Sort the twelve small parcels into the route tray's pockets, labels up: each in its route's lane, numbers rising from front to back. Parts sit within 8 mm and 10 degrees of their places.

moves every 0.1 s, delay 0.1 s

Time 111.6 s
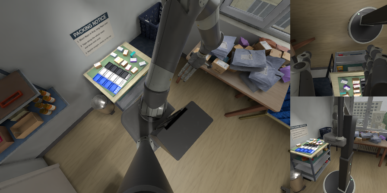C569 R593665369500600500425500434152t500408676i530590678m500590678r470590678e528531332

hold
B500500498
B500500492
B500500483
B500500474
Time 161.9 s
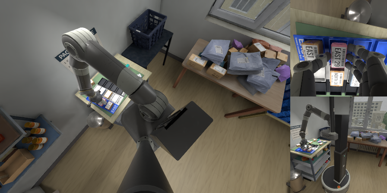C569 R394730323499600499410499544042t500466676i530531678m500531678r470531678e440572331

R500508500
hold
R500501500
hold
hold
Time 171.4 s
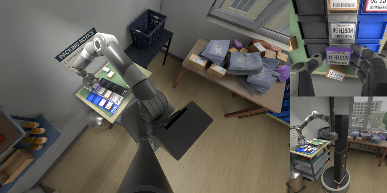C569 R372723363500600500454500411070t500452676i530544678m500545678r470544678e450595354

hold
hold
hold
hold
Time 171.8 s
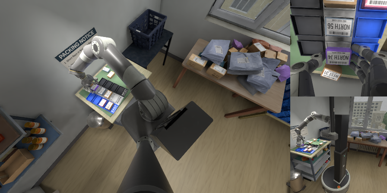C569 R370724362500600500455500411070t500452676i530544678m500545678r470544678e449596354

R501506500500499499500
R501513500500498499500
R500516500
R500514500
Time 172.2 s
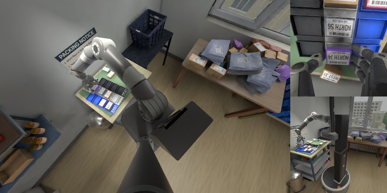C569 R370727362501600500456501410070t500452676i530544678m500545678r470544678e448598354

R501511500
R500507500500500500500
R500503500
Ri500498500m500498500r500499500
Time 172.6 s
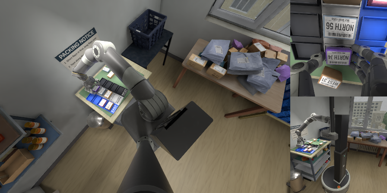C569 R370732362501600500457500410070t500452676i530544678m500545678r470544678e447602353

hold
hold
R500500500500500500500
hold
hold
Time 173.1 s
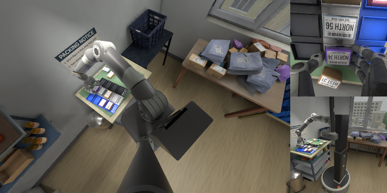C569 R370732362500600500457500410070t500452676i530544678m500545678r470544678e447602354

hold
Rt500503500i500499500m500499500
Rt500501500i500499500m500499500r500499500
Rt500499500i500501500m500501500r500501500
Rt500497500i500503500m500503500r500503500
Rt500496500i500504500m500504500r500504500
Rt500495500i500507500m500505500r500506500
hold
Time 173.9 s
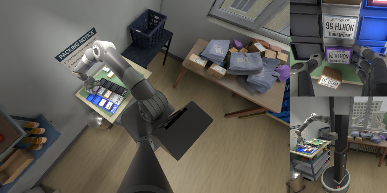C569 R370732362500600500457500410077t500448676i530547678m500549678r470548678e447602354

Rt500498500
hold
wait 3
R503489502t500496500i500504500m500504500r500504500
R507479505
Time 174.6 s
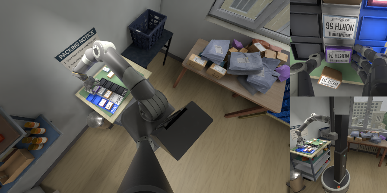C569 R370732362500600500457500410082t500446676i530552678m500551678r470551678e447602354

R517473514501501501500
R528474521502501502500
R535480528502501504500
R539488531502501504500
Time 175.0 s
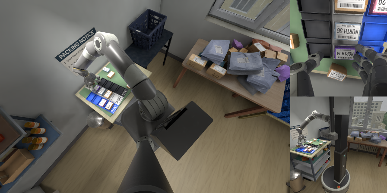C569 R379720369498600502456501410089t500443676i530555678m500555678r470555678e459587359

R541495532502501504500e538484518
R540498532502501504500
R541499533502501504500
R541500533502501504500
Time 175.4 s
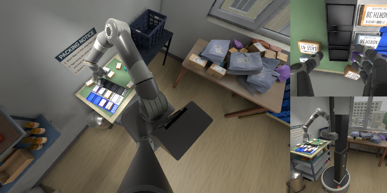C569 R395719382492600505454501411089t500443676i530555678m500555678r470555678e471582364

R541501532502501504500
R541500533502501505500
R541500533502501505500e540497510
R541500533502501504500e540500509
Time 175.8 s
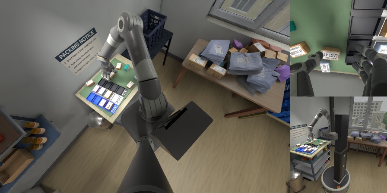C569 R412718397485598509453501412089t500443676i530555678m500555678r470555678e487578369

R541500533503501504500e539501507
R541500532503501504500
R541500532502501505500
R540501533502501505500
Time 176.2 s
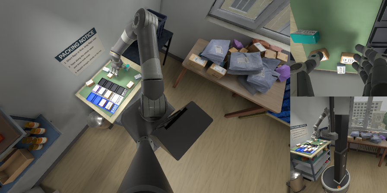C569 R430718411479597513452501412089t500443676i530555678m500555678r470555678e505578373

R539504532502501504500
R536506529502501504500
R528508522502501503500
R519509515502501502500
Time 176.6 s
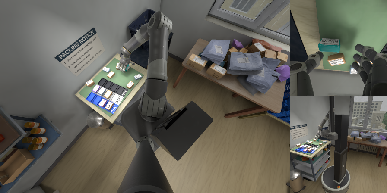C569 R447720425472595515451500413089t500443676i530555678m500555678r470555678e523583375

R509507507
hold
hold
hold
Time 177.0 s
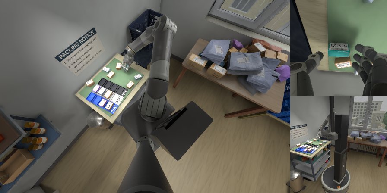C569 R452722430471594517450500413089t500442676i530555678m500555678r470555678e527586375

hold
R498506501
R497512501
R497514501499500501500
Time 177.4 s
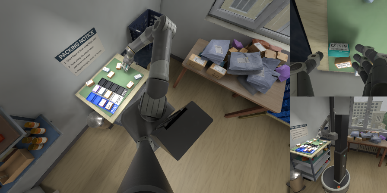C569 R452723430471594517450500413089t500442676i530555678m500555678r470555678e526587375

R497512502
R499509501
R499506500
R500503500
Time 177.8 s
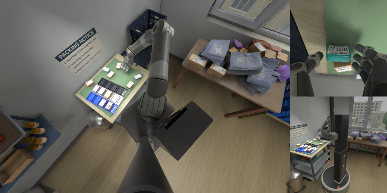C569 R451729430470594516450499413089t500442676i530555678m500555678r470555678e525592377

hold
R500500500
hold
Rt500505500i500495500m500495500r500495500
Ri500494500
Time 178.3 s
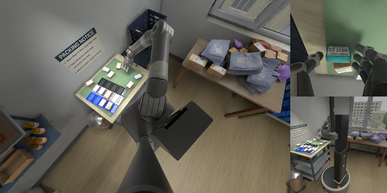C569 R451730430470594517450499413089t500443676i530555678m500555678r470555678e525593377

Rt500505500m500495500r500494500
Rt500505500i500495500m500495500r500495500
Rt500505500i500495500m500495500r500495500
Rt500505500m500496500
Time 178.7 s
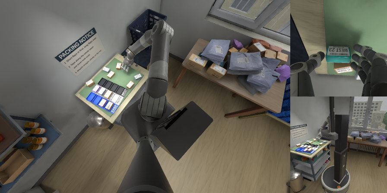C569 R451730430470594517450499413078t500448676i530549678m500549678r470549678e525593377

Rt500501500i500500501m500499500r500500501
Rt500504500i500499500m500498500r500499500
Rt500507499i500498500m500496500r500497500
hold
Rt500508499i500496500m500494500r500495500
Rm500493500r500494500
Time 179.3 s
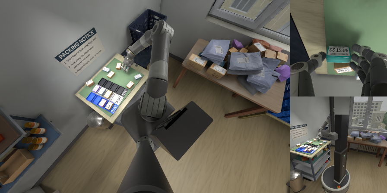C569 R451730430470594517450499413073t500451675i530545678m500548678r470547678e525593377

Rt500508500i500497500m500493500
Ri500498500
Rt500506500m500495500
R500500500500500499500t500503500i500501500m500496500r500497500
R498498500497500494500t500502500m500497500r500498500
R495495500494500490500t500501500i500502500
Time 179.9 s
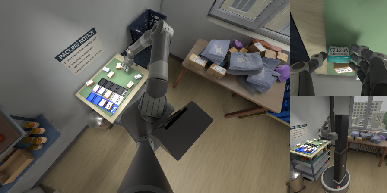C569 R451729430472595516450499413070t500453676i530542678m500546678r470545678e525593377

R494494498493500487500r500499500
R494495495492500485500t500501500m500498500
R495496492491500485500t500501500i500501500
R496497490491500485500e465507501
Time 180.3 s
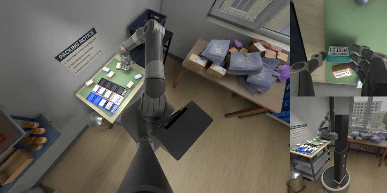C569 R449727428493600503450499413071t500452676i530543678m500546678r470545678e510593378

R497498489491500484500e464509499
R497499489491500484500e461513498
R496500489491500484500m500497499
R496501490492500484500t500503499
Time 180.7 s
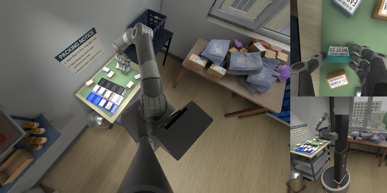C569 R448727424513599491450499413071t500452676i530544678m500546678r470545678e498596377

R496502492492500485500r500498500
R495503494491500485500
R495505497492500486500t500503500m500497500
R494506499494500488500
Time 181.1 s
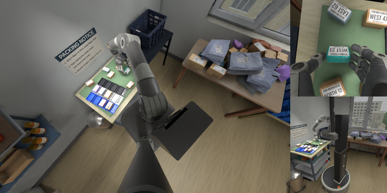C569 R447727420534591479450499414071t500452676i530544678m500546678r470545678e480607374

R493505501496500493500
R493505503499500498500
R493506504501500501500
R494507504502500502500t500502500m500498500
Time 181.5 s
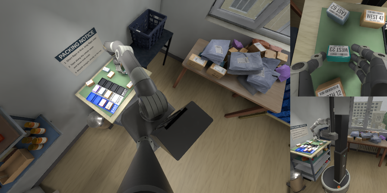C569 R444729421541587475449499414071t500452676i530544678m500546678r470544678e469622369

R494507504502499502500t500501500
R494507503502499502500r500501500
R495507503501500502500
R496505503501500502500t500501500
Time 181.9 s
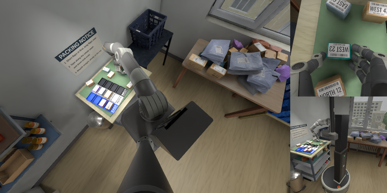C569 R441732422539589477450500413071t500452676i530544678m500546678r470544678e468625368

R497503502501500501500
Rt500502500m500497500
Rr500499500
Rt500503500
Rt500502500
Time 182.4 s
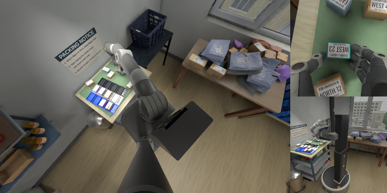C569 R440733423538590478450499413071t500452676i530544678m500546678r470544678e467628368

Rt500501500m500499500
Rt500499500m500501500r500501500
Rt500498500i500502500m500502500r500502500
Rt500496500i500504500m500503500r500504500
Rt500495500i500505500m500504500r500505500
Rt500492500i500510500m500508500r500512500
Rt500494500i500508500m500506500r500513500
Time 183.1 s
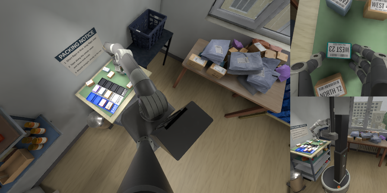C569 R440733423538590478450500413079t500448676i530548678m500550678r470546678e467628368

Rr500512500
Rm500501500r500509500
hold
hold
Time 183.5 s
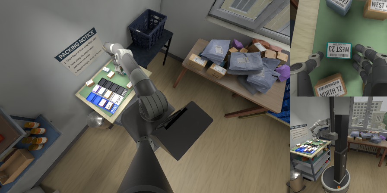C569 R440733423538590478450500414088t500443676i530554678m500555678r470558678e467628368

Rr500501499
Rr500500499
Rr500498500
Rr500496500
R503500500502500503500r500496501
R504500499504500506500r500496501
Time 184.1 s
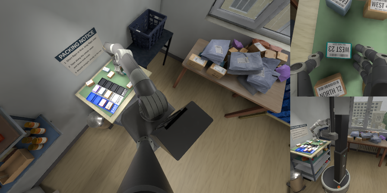C569 R441734423536591479450500413089t500443676i530555678m500555678r470558678e470624369

R505500498505500508500r500496501
R505500496506500511500r500497500
R507500496508500513500
R508500496508501514500e545466511
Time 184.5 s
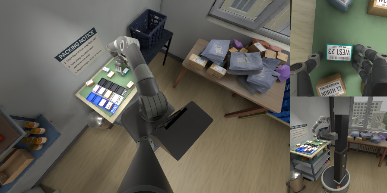C569 R443734422522597488450501413089t500443676i530555678m500555678r470554678e483607375

R507500495508501514500r500501500e546473508
R506500496508500514500r500501500e539477505
R505500496506500512500
R503499498504500507500
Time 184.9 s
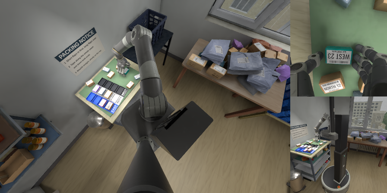C569 R445734421505600498449501414089t500443676i530555678m500555678r470555678e497599377

R501500499501500503500
hold
hold
Rt500503500i500496500m500497500r500497500
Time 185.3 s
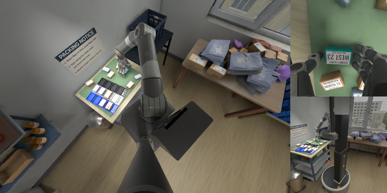C569 R445734420500600500449500414089t500443676i530555678m500555678r470555678e502596378

Rt500505500i500495500m500495500r500495500
Ri500495500r500495500
Rt500505500i500495500m500495500r500495500
Rt500505500i500495500m500495500r500495500
Ri500495500m500495500r500495500
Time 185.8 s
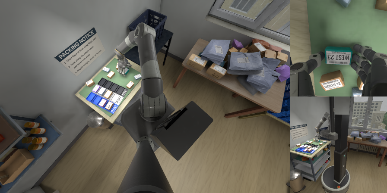C569 R445734420500600500449500414079t500447676i530549678m500550678r470550678e502596378

Rt500500499i500495500m500499500r500495500
Rt500499500i500495500r500495500
Rt500501500i500500501r500500499
Rt500506500i500501500m500498500r500500499
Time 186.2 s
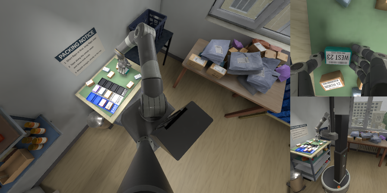C569 R445734420500600500449500414077t500447676i530544678m500548678r470545678e502596378

R500499500t500508500i500500499m500497500
R500491496t500506499i500498499r500498500
R498481490i500496499m500496499r500497500
R496477477500499500500i500496500r500496500
